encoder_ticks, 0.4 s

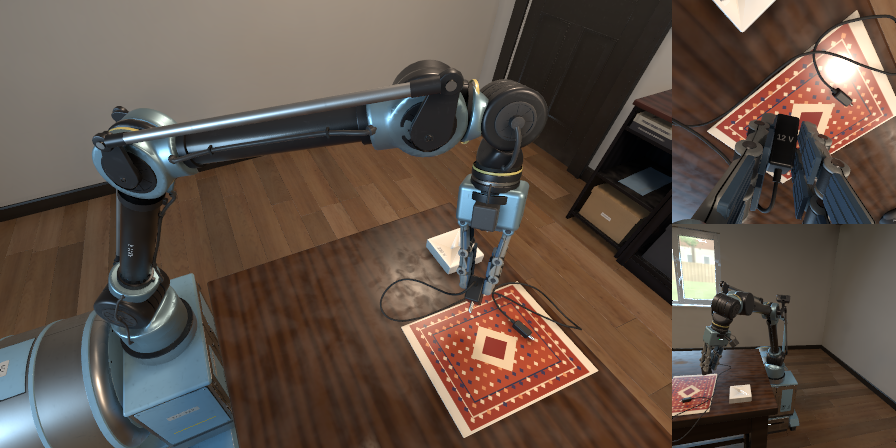R joints 30 26 77 -17 85 -65, 895 -442 120, -8 -29 -95, 61 -77 18, 22. Camera 561 -673 599, 25 65 -72, 92 -38 -3
2384,2344,2924,1859,3018,1304,22

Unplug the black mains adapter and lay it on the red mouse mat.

2365,2374,2963,1707,3079,1200,0
